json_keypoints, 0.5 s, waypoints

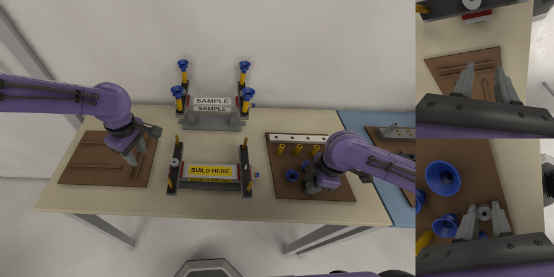R 368 -348 873, 0 0 -100, -96 27 0, 26. L 446 188 978, 0 1 -100, -90 44 0, 37. Base. Camera 125 -4 1464, 61 -3 -79, -5 -100 0
{"right": {"points": [368.3, -348.3, 992.6, 390.7, -354.3, 872.5, 345.9, -342.0, 872.6]}, "left": {"points": [445.8, 186.9, 1097.6, 420.1, 200.6, 977.7, 471.7, 175.4, 977.5]}, "base": [0.0, 0.0, 0.000]}

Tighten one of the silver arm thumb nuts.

{"right": {"points": [368.0, -348.5, 992.6, 377.5, -351.0, 872.6, 358.2, -345.7, 872.7]}, "left": {"points": [435.7, 85.4, 1094.0, 408.6, 95.0, 974.1, 462.5, 75.5, 974.0]}}
